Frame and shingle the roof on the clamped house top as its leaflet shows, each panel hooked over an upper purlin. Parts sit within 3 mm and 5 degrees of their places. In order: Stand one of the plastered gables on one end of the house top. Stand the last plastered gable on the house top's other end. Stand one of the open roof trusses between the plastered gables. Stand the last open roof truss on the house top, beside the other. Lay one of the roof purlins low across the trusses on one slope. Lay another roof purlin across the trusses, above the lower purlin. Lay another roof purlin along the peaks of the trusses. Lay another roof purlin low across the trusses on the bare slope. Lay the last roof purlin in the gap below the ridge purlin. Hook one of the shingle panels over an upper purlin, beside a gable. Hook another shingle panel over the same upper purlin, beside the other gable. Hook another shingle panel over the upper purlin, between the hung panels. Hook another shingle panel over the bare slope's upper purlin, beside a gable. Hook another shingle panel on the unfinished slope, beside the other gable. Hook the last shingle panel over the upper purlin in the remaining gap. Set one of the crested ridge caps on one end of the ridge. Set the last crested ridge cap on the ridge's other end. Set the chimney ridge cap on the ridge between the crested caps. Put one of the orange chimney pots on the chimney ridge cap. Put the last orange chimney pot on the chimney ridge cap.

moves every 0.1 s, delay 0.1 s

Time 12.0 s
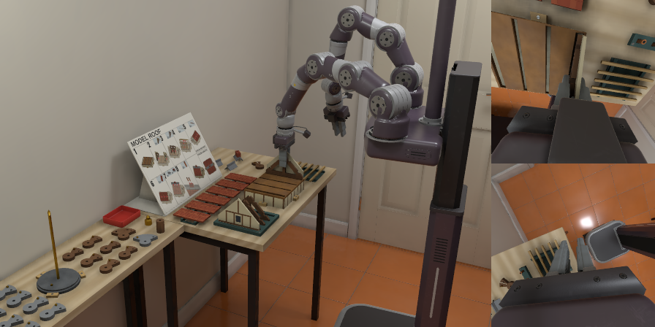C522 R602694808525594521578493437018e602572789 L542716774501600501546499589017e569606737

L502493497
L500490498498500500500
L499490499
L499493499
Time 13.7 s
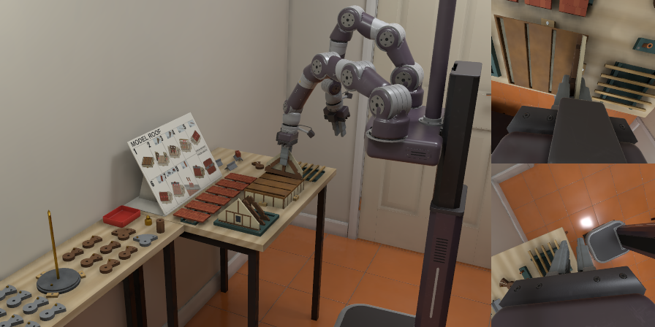C522 R602694808526594521578493437018e602572789 L542715775489599490545514588017e574606741

L502500501
L502500501501500500500
L502500500503500499500
L501500499504500498500
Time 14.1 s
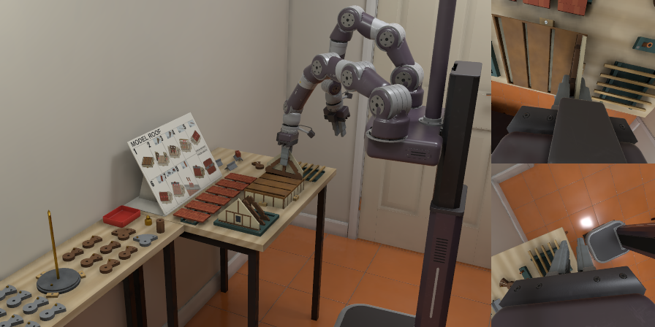C522 R602694808526594521578493437018e602572789 L542716775489599491546513588017e574607741

L501501497505500497500
L501501496505500497500
L501501495504500497500
L500502496503500495500
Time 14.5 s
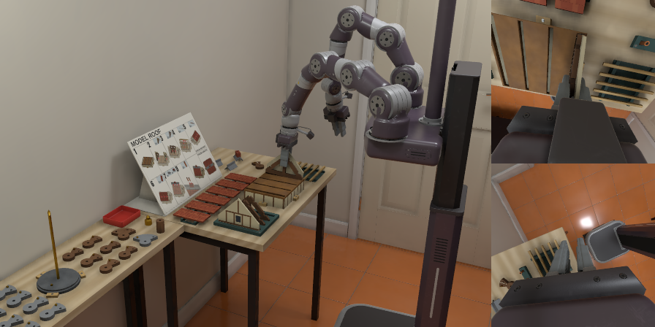C522 R602694808526594521578493437018e602572789 L542716774493600498546505589017e572605739

L500503497501500494500
L500504497500500495500
L500504498499500497500
L500503498499500498500
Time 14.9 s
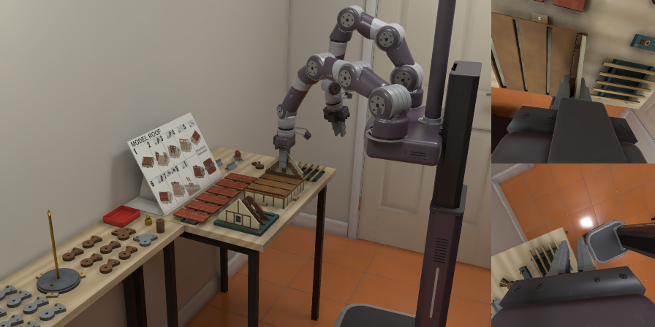C522 R602694809526594521578493437018e602572789 L542718774500600498546502589017e569607738

L500502498499500499500
hold
hold
hold
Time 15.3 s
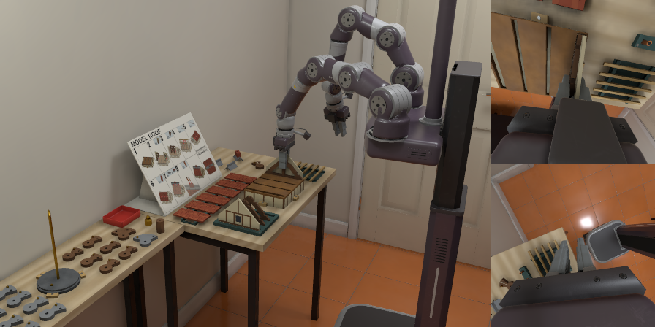C522 R602694808526594521578493437018e602572789 L542718774500600498546502589017e569608738

L501502498499500499512
hold
L500501498
hold
L501497499
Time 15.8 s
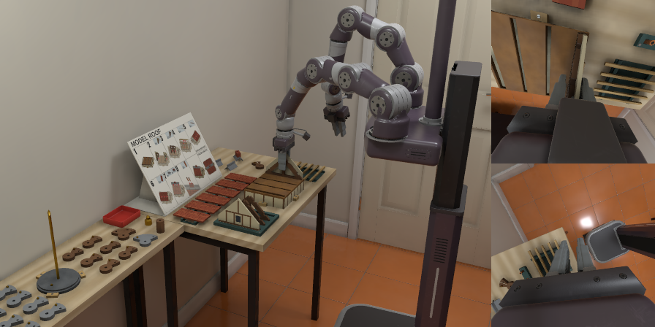C522 R602694809526594521578493437018e602572789 L541719774501600497546502589029e569609738

L501495499
L500488499
L500479498
L500469498
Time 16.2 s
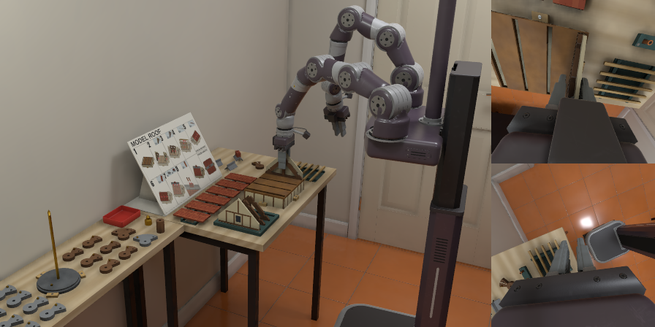C522 R602694808526594521578493437018e602572789 L541716774501600497546502589029e569605737

L500464498
L497463492500500500500
L492464482
L486470471500500500500
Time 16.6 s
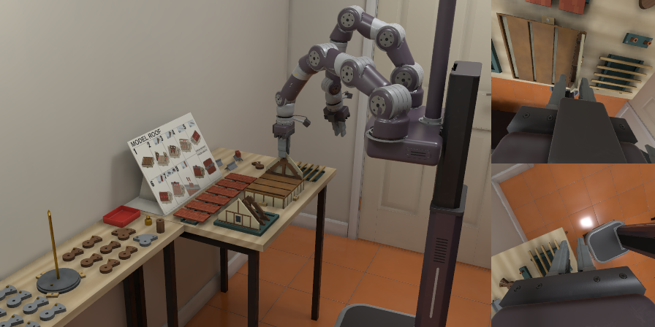C522 R602694809526594521577493437018e602572789 L541703773501600498546502589029e570596735

L480478461
L476486454500500500500
L474493451
L475498450
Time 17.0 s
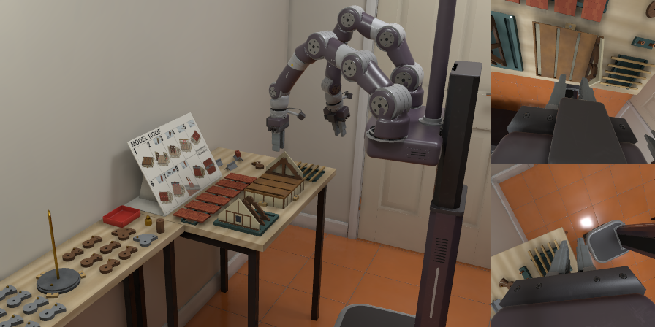C522 R602694808526594521577493437018e602572789 L532693756501600499546501589029e564584722

L476501450500500500500
L476504449
L476505449
L476506449
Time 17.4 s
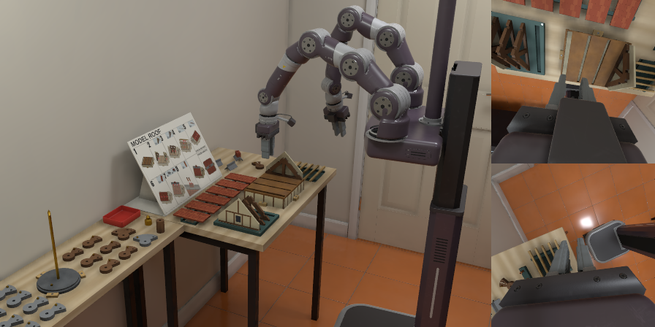C522 R602694808526594521578493437018e602572789 L521694736501600499546500589029e557582711

L476506449
L477507449
L477508449
L477509449
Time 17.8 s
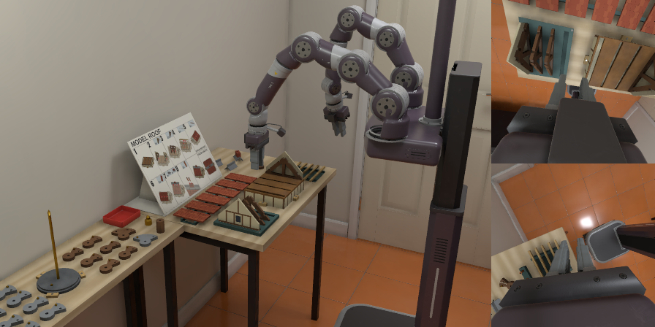C522 R602694808526594521578493437018e602572789 L511697716501600500546500589029e550585698

L477511450
L478513451499499500500
L481516454
L484516461
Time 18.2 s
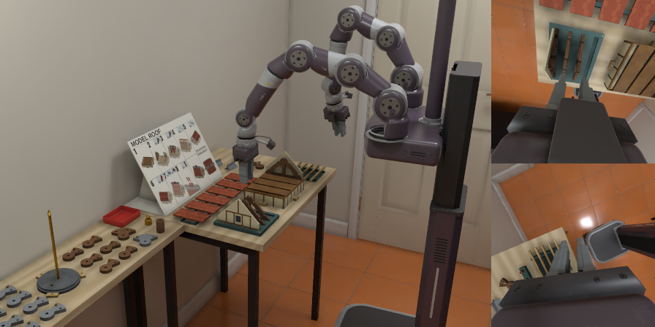C522 R602694808525594521578493437018e602572789 L502702695502600500545499589029e543591686

L489514472
L494509484
hold
L501500499
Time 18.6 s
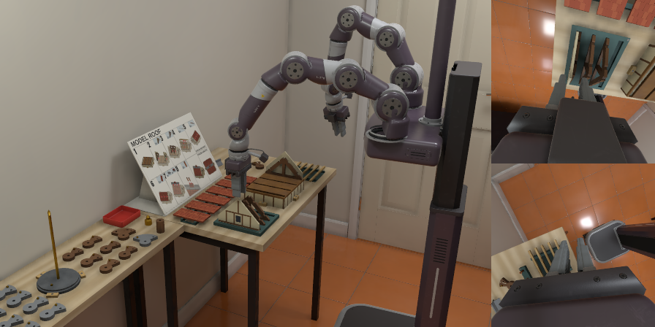C522 R602694808526594521578493437018e602572789 L497707685502600499545500589029e541596682

hold
hold
L500505500
L500511500
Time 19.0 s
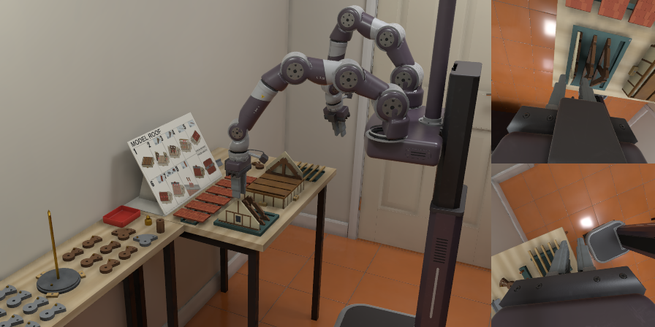C522 R602694808526594521578493437018e602572789 L497708686501600499545500589029e541596682

L501516500
L501519500
L501521501501501501500
L502522501
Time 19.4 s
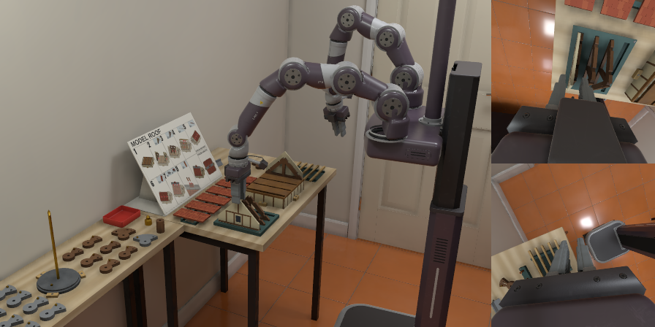C522 R602694808526594521578493437018e602572789 L497715686502600499545500589029e539603682

L501522500
L501521500
L501517500
L501512501
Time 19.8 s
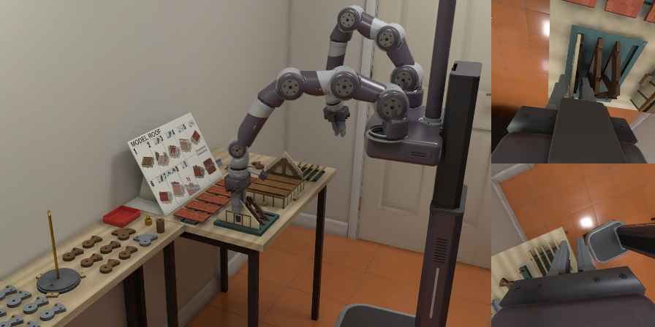C522 R602694808526594521578493437018e602572789 L498725686501600500546500589029e538611682

L501506501
hold
L501499500
hold
L501499499500500500472
